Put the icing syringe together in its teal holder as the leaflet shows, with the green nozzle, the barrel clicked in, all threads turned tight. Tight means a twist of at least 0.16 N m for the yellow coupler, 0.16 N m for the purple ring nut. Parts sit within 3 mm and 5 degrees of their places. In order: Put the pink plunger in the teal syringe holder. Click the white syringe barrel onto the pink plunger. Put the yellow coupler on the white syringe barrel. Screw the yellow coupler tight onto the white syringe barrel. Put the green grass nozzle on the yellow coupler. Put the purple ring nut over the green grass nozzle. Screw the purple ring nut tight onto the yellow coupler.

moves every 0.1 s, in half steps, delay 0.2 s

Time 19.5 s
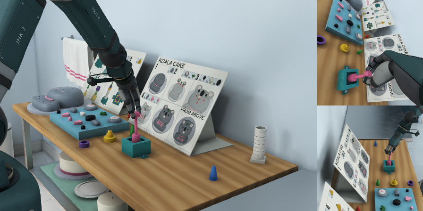C515 R482585542525597498512499599020t515529624i521563625m504565625e439480450

R500534500
R500524500
hold
hold
R500500500
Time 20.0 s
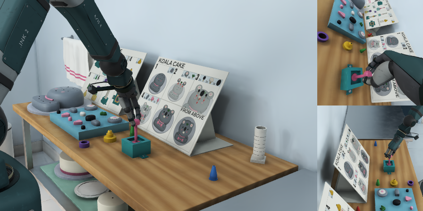C515 R482592542525597497512500599020t515529624i521563625m504565625e441483453

hold
Rt499508498i500496499
Rt500503500i500499500m500498500
R500496500t500499500i500501500m500501500
R500480500t500497500i500503500m500503500
R504466498500502500500t500495500i500505500m500505500
R522462490500504500500t500487499i500514500m500513499
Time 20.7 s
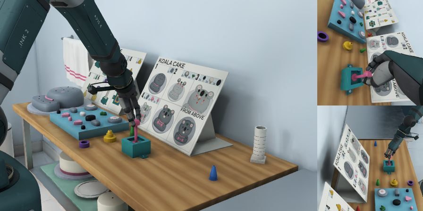C515 R482591542525597497512500599023t515527625i521564625m504566625e441483453

R544468481500506498500t500489500m500510500
R570474475500508494500t500493500i500508500
R589476470500510492500
R601482468498510492500
R605488470498510492500
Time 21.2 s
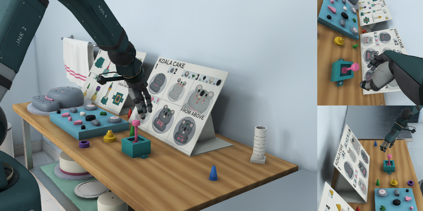C515 R494582537527596496517499599048t515515624i521578625m504578625e442480448

R605492472498508490500
R605494470498508490500
R607496470498508490500
R605498472498508492500
R605500474498508492500
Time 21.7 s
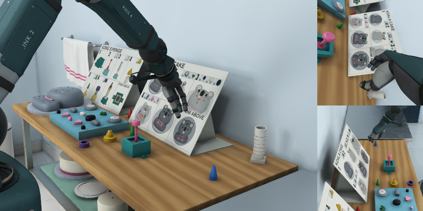C515 R521579530534594492525499597048t515515625i521578625m504578625e451483447

R608502476498508492500
R608504480498506492500
R606506484498506490500
R606508490498504492500
R606510498498504492500
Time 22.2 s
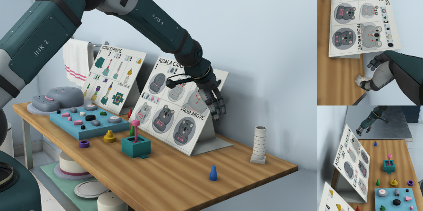C515 R550580524539591487532500595048t515515625i521578625m504578625e463491448

R600514510498502494500
R590516520498502496500
R569514525
R542510523
R520504516
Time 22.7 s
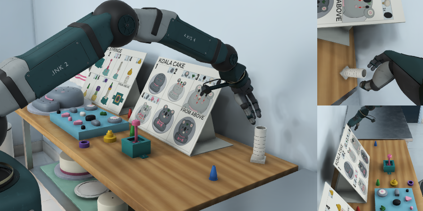C515 R577583525542589483535501594048t515515625i521578625m504578625e478510453

hold
hold
hold
R500500500500500498500
R500502500
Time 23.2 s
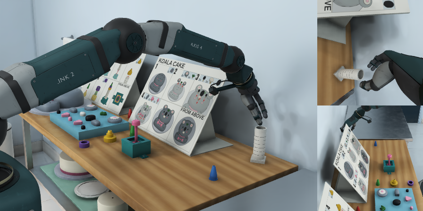C515 R581584528543589483535501594048t515515625i521578625m504578625e482519456

R502506500502504504500
R502510500504510508500
R504518500506514512500
R504524500508516514500
R506534502508518514500
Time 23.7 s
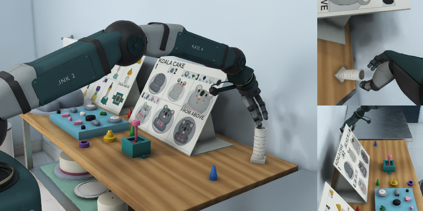C515 R581586528539590483539500592048t515515625i521578625m504578625e483520456

R506540500508518514500
R504546498508518514500
R504548500508516512500
R502548500508516512500
R502548500508516512500
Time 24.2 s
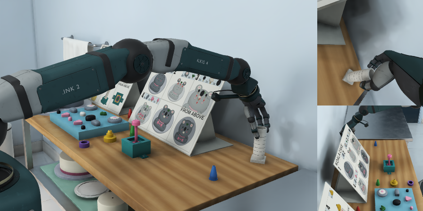C515 R581596528524596485554499584048t515515625i521578625m504578625e486530457

R502538498506514508500
R502528498504510506500
R502514500
hold
R500500500500500500500
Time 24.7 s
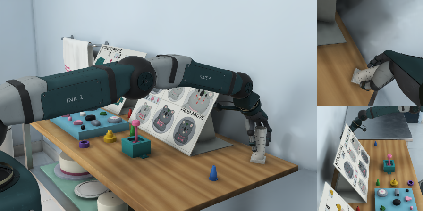C515 R581607528514598488564500577048t515515625i521578625m504578625e488539458

Rt500506500i500496500m500495500
hold
Rt500506500i500496500m500495500
Rt500505500i500496500m500495500
Rt500505500i500496500m500495500
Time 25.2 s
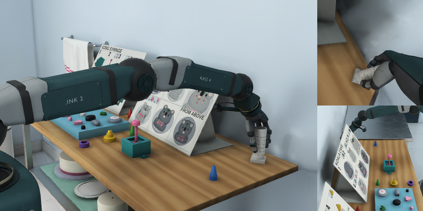C515 R582607528514598488564500577040t515519625i521574625m504574625e488541458

Rt500504500i500496500m500495500
Rt500505500i500496500m500495500
Rt500502499i500499500m500499500
Rt500506498i500498499m500499499
Rt500511498i500495499m500498499
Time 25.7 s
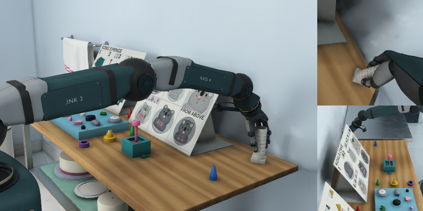C515 R582607528514598488564500577031t515523625i521570625m504568626e488541458

R500500500500498498500t500511498
R498500500496490492500i500494499m500496499
R496502502490480486500t501510498i499493499
R496502502488474484500
R496502500488474482500
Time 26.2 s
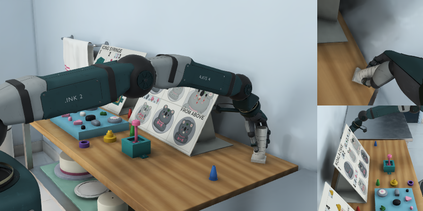C515 R581607528519597487560499580029t515525624i521570625m504569625e488539458

R496502500490476480500
R494504500490476480500
R494504500490476478500
R496504498490476476500
R496504498492478476500
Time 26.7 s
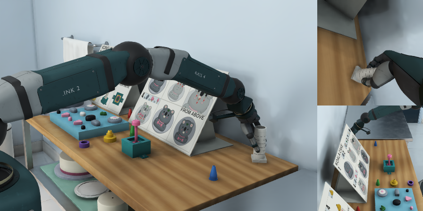C515 R581607528537591484541499591029t516525624i521570625m503569626e486532458

R496506498492480476500
R496506498493480474500
R496506498493482472500
R496506496493482472500
R496506496495486472500t500507499i500495499
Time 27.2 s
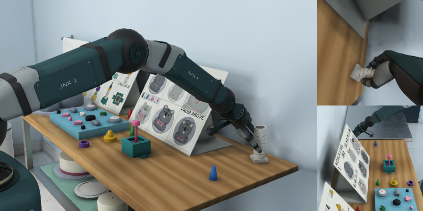C515 R581607528563577487520500598029t516525624i521570625m503569626e483525458

R498506498498492482500t500503500i500498500m500499500
Rt500499500i500501500m500501500
R502502500t500497500i500503500m500503500
Rt501495500i500505500m500505500
R502498500500500500500t500491500i500509500m500510499
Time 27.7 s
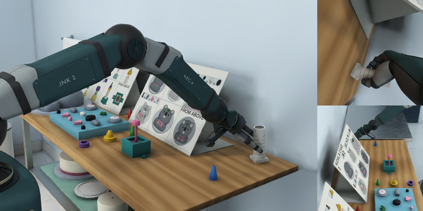C515 R580608528575566491511500599032t515523625i521571626m503570626e482522457

Rt500493500i500505500m501507499
Rt500496500
Rm501500500
hold
R500500500500502502500
R502498500502508514500
